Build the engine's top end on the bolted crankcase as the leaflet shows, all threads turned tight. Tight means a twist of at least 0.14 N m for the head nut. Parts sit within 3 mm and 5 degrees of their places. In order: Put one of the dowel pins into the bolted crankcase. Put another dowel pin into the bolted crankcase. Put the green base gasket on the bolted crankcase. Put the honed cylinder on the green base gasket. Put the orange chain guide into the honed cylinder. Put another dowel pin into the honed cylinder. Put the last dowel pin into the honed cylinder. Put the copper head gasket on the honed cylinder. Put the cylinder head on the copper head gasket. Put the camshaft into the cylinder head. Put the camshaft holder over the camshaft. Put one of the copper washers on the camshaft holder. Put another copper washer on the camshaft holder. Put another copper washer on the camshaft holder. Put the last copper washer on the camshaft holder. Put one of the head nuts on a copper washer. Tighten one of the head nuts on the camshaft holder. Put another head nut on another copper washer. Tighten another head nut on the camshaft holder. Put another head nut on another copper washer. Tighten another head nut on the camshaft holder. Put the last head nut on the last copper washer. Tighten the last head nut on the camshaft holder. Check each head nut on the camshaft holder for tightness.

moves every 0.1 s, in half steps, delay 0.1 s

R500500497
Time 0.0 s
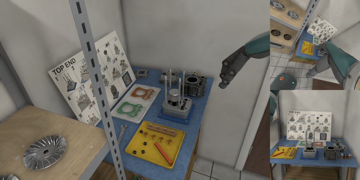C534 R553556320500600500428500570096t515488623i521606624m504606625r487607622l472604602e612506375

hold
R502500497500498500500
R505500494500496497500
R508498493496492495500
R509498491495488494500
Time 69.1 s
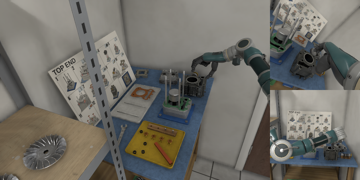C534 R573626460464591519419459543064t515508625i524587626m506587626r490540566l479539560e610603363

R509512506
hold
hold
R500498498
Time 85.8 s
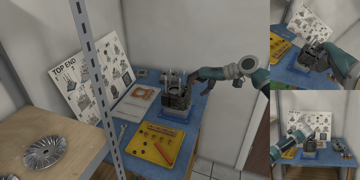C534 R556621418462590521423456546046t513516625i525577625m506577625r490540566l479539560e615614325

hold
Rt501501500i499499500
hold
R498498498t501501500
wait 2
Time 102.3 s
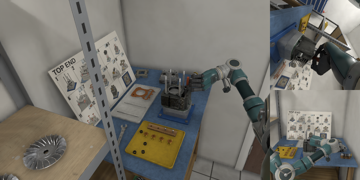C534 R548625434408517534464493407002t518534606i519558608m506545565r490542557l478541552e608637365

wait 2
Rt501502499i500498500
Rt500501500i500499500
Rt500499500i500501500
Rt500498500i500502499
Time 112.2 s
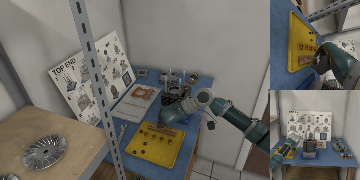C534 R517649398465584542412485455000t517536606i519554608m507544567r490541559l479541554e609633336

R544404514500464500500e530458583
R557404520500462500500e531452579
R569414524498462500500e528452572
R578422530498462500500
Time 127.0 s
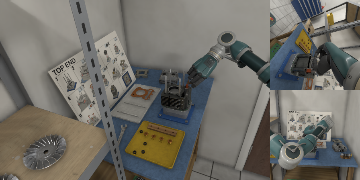C534 R552618421447583517448484416000t518536606i520553608m506544566r490542559l478541554e625605370

R486522542500484498500
R486512520
R493504503
R498500498502500500500
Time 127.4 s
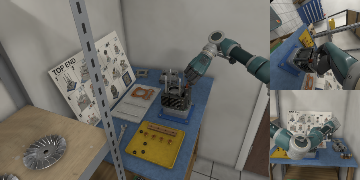C534 R550622432446584510459484410000t518536606i520553608m506544566r490542559l478541554e620598380

R500500498
hold
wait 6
R500500498
R502502498
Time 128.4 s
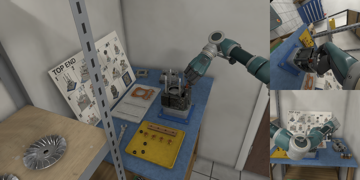C534 R550622432446583511459485410000t518536606i520553608m506544566r490542559l478541554e619598380

R502504498
hold
R500504498
R500506498
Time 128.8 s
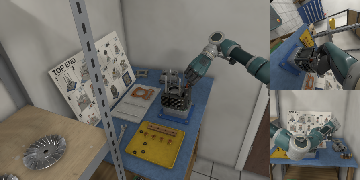C534 R551623432446583511459485410000t518536606i520553608m506544566r490542559l478541554e619599380

R498508498
R498508498
R500506498
R501506496
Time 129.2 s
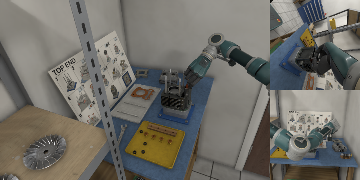C534 R551625432446583511459485410000t518536606i520553608m506544566r490542559l478541554e619599380

R499504496
hold
R499502496
hold
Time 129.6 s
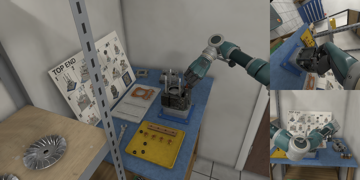C534 R551626432446583511459485410000t518536606i520553608m506544566r490542559l478541554e619599379

R499500496
R499498494
hold
R499500496
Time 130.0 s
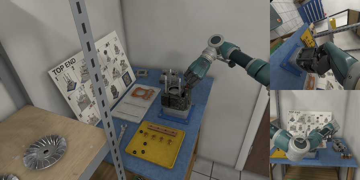C534 R550626431446583511459485410000t518536606i520553608m506544566r490542559l478541554e619600379

hold
hold
hold
hold
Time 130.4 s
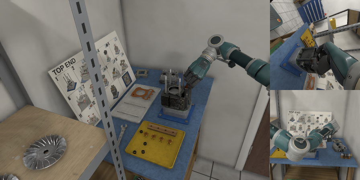C534 R550626431446583511459485410000t518536606i520553608m506544566r490542559l478541554e619600379

hold
hold
hold
R500498498
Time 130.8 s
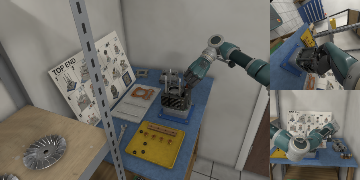C534 R550626431446583511459485410000t518536606i520553608m506544566r490542559l478541554e619600379

R502498500
hold
R502500500
R500502498
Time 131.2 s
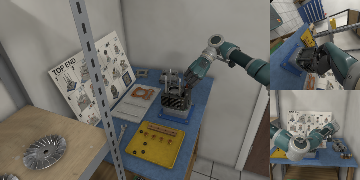C534 R550626432446583511459485410000t518536606i520553608m506544566r490542559l478541554e619600379

hold
R501502496
R500504498
hold
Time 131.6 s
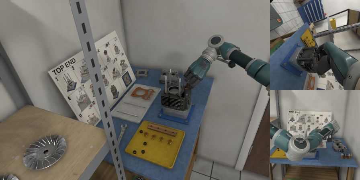C534 R550627432446583511459485410000t518536606i520553608m506544566r490542559l478541554e619600379

R498502498
hold
hold
hold
Rt501501500i500498499
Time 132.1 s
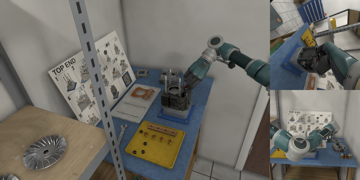C534 R550627432446583511459485410000t518536606i520553608m506544566r490542559l478541554e619600379

Rt499500500i500499500
Rt500499500i500501500
Rt500498500i500502500
Rt500498500i500503499
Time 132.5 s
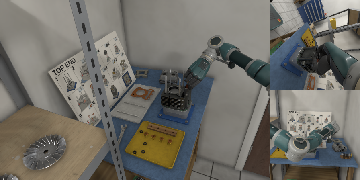C534 R550627432446583511459485410000t518535606i519554609m506544566r490542559l478541554e619600379

Rt500497500i500503500
Rt500495500i499508500m500500503r500500502l500500502
Rt500497500m500500505r500499505l500500503
Rt500499500m500500506l500500504
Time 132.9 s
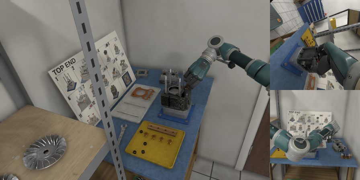C534 R550627432446583511459485410003t518533606i519557608m506544566r490542559l478541554e619600379

Rm500500505r500498503
R503490496i499500500r500500502e505488505
R505476495r500500502l500499501e507486505
R507468493
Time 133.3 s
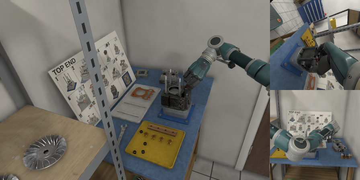C534 R550627432446583511459485410008t518531606i518563608m506543573r490540564l478541558e620599379

R505472493
R503480494l501499501
R500490498
R500494498
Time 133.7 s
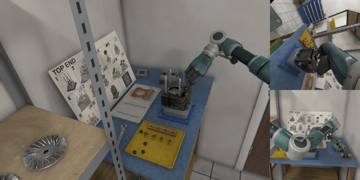C534 R552621431446583511459485410008t518531606i518563608m506543574r490540566l478539559e621598379

hold
hold
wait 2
R499500496 B500499500
R497500493 B499498500
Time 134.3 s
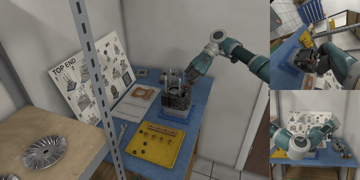C534 R552621431446583511459485410008t518531606i518563608m506543574r490540566l479539560e621598379

R497500493 B499497500
R497498491 B499496500
R494498489 B500495500
R492500488 B499494500
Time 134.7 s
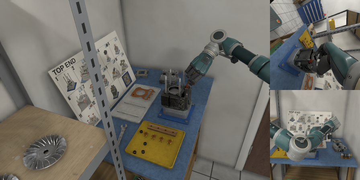C534 R552621431446583511459485410008t518531606i518563608m506543574r490540566l479539560e622598380

R492500488 B499494500
R493498484 B499493500
R491498482 B499492500
R489498482 B498491500
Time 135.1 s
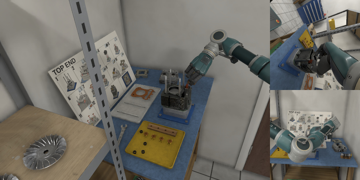C534 R552621431446583511459485410008t518531606i518563608m506543574r490540566l479539560e623599381

R489500482 B498490500
R487500479 B498489500
R485498479 B498488500
R485498479 B498488500
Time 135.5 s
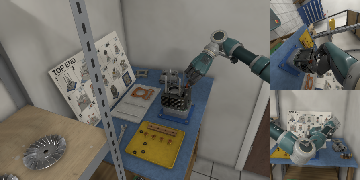C534 R552621431446584511459485410008t518531606i518563608m506543574r490540566l479539560e626601383

R486498477 B498488500
R484500475 B498487500
R484498475 B498486500
R484500475 B498485500
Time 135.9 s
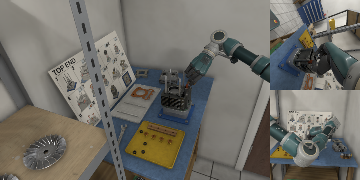C534 R552621431446584511459485410008t518531606i518563608m506543574r490540566l479539560e629603386

R483500473e505502495 B497485500
R481500470 B497485500
R481498470 B497484500
R481498470 B497484500
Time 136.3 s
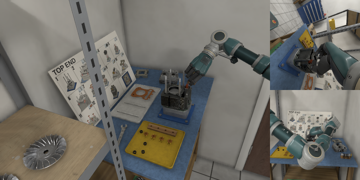C534 R552621431446584511459485410008t518531606i518563608m506543574r490540566l479539560e634604390

R481498472 B497484500
R481500470 B497483500
R479500470 B497483500
R481500470 B497483500
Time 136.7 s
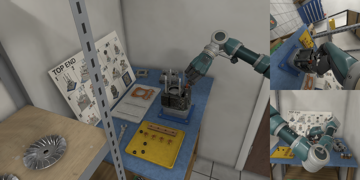C534 R552621431446584511459485410008t518531606i518563608m506543574r490540566l479539560e638606394

R481498468 B498483500
R479498468 B498482500
R479500470 B497482500
R479500470 B496483500
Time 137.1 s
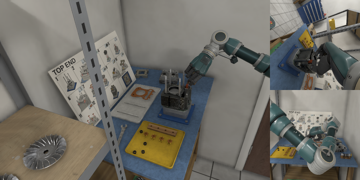C534 R551621431446584511459485410008t518531606i518563608m506543574r490540566l479539560e642607399

R481498470 B497483500
R481498468 B497483500
R479498470e500498500 B497483500
R479500470 B497483500
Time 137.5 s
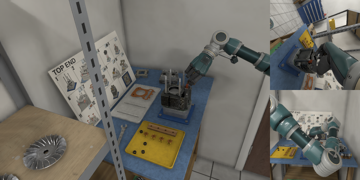C534 R552621431446584511459485410008t518531606i518563608m506543574r490540566l479539560e646609404

R481500470 B497484500
R483500473 B497484500
R483498473 B498484500
R483498473 B498485500
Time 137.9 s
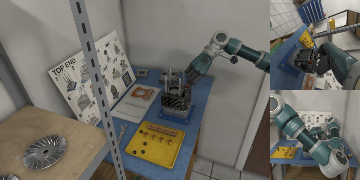C534 R552621431446584511459485410008t518531606i518563608m506543574r490540566l479539560e650609410

R482500474 B498486500
R482500474 B497486500
R485498473 B497486500
R486498475 B498487500
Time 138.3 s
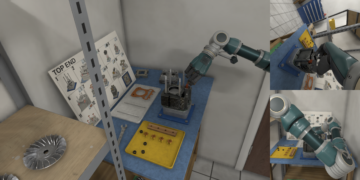C534 R551621431446584511459485410008t518531606i518563608m506543574r490540566l479539560e652609415

R486498477 B498488500
R485500479 B498488500
R487500479 B498489500
R489498482 B499490500
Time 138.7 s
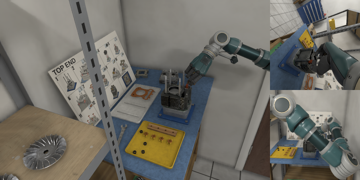C534 R552621431446584511459485410008t518531606i518563608m506543574r490540566l479539560e655610420

R489498484 B499491500
R489500484 B498491500
R491500484 B498492500
R492498486 B499493500
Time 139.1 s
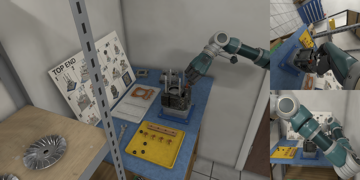C534 R551621431446584511459485410008t518531606i518563608m506543574r490540566l479539560e656610424

R494498489 B499494500
R494500489 B499495500
R495500491 B499496500
R497500491 B500497500
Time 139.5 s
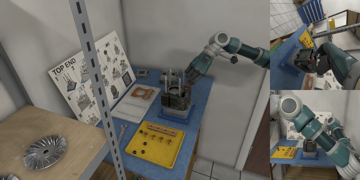C534 R552621431446584511459485410008t518531606i518563608m506543574r490540566l479539560e657611426

R497498493 B500498500
B500498500
hold
hold
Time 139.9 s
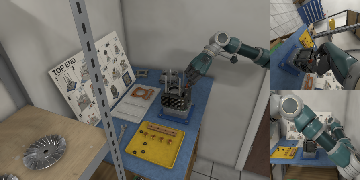C534 R552620431446584511459485410008t518531606i518563608m506543574r490540566l479539560e657611427

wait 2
E505500
E524500
E553500
E579500
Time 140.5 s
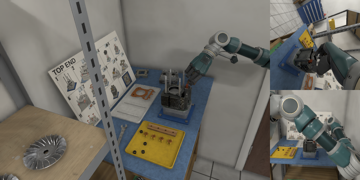C534 R552621431446584511459485410008t518531606i518563608m506543574r490540566l479539560e657611428

E586500
E569500
hold
hold
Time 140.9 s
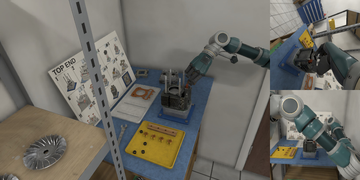C534 R552621431446584511459485410008t518531606i518563608m506543574r490540566l479539560e657611427

hold
hold
hold
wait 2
R503474495499510497500t499495500i499505499
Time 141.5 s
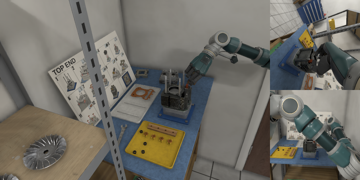C534 R552621431446584511459485410008t518531606i518563608m506543574r490540566l479539560e657611427

R507442493497520493500
R503410499498532489500
R489394512496542485500i500502500
R458414534493546486500
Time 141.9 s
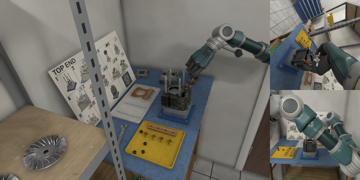C534 R553610431452586516446486417015t517526606i517568607m506543574r490540566l479539560e657607432

R426450556492544487500
R414490563491540489500
R419516559491538492500
R425532558491538492500e444482530
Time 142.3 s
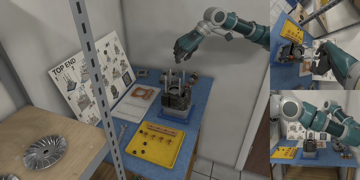C534 R541598442468592523422488439015t517526606i517569607m506543574r490540566l479539560e648587449

R424540560490540493500e420536511
R415552559487542494500e406562500
R412562559487544494500e405562492
R414568560487544494500
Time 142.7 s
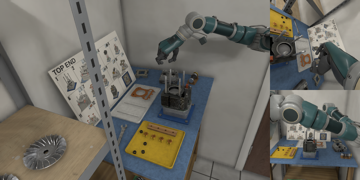C534 R525606455481595523407490465015t517526606i517569607m506543574r490540566l479539560e632590453

R415574559487546494500
R418578558486546496500
R420582555485546497500
R423586554487546498500
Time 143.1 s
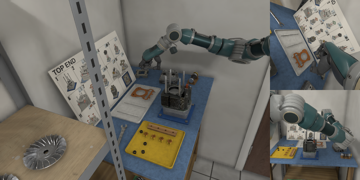C534 R507621469492598516400492499015t517526606i517569607m506543574r490540566l479539560e612600449

R428594550486544500500
R438592543487542501500
R454584529492536502500
R470566516493526503500
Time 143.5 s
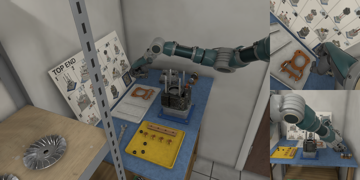C534 R493637479497600506404495528015t517526606i517569607m506543574r490540566l479539560e593605443

R488542504496514502500
R497520498499506502500
hold
hold
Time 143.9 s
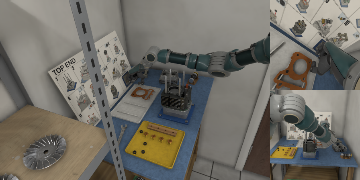C534 R487649483496600502410496544015t517526606i517569607m506543574r490540566l479539560e588606439

hold
hold
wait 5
R500500493500502500500
R496514478
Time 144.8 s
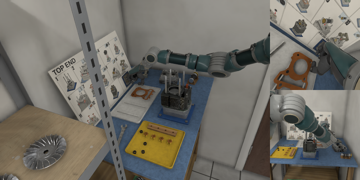C534 R487649483496600502410496544015t517526606i517569607m506543574r490540566l479539560e588607439

R488528463500504500500
R490528464
R495520475501504498500
R499512487
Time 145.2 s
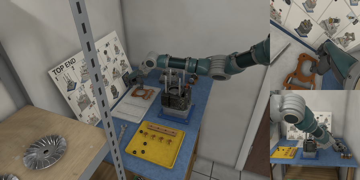C534 R485654477496600502412496547015t517526606i517569607m506543574r490540566l479539560e587610436

R500510493
R501512498
R501514498
R502508497
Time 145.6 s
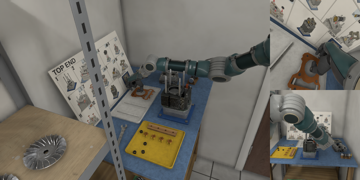C534 R485657476497600502412496548015t517526606i517569607m506543574r490540566l479539560e587611435

hold
hold
R501498498
hold
R499500497
